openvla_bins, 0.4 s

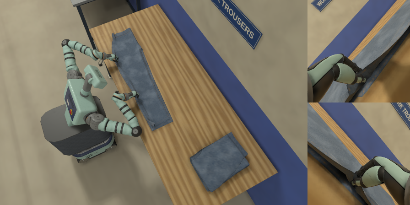R -138 -53 1910, 38 25 89, 81 -55 -19, 0, tips 12 32 106, 18 40 105, 3 39 106. L -330 -369 2075, 40 32 86, -88 39 27, 0, tips 13 -32 106, 18 -45 106, 4 -42 106. Base. Camera 1710, -3 -44 -90

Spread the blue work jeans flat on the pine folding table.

128 128 128 128 128 128 0 128 128 128 128 128 128 128 128 128 128 128 128 128 129 128 0 128 128 128 128 128 128 128 128 128 128 128 128
